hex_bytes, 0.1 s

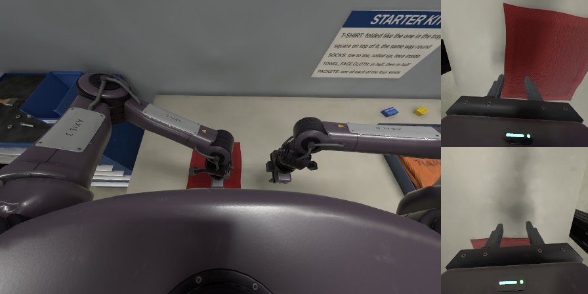R 211 594 177, 0 100 5, -3 5 -100, 50. L -11 635 165, -1 100 4, 3 -4 100, 44. Base. Head 0 63. Camera 714, 0 89 45, 100 0 0

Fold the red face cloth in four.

72B83F83C8008008009368D27EA7E48057EE802991800800800800800
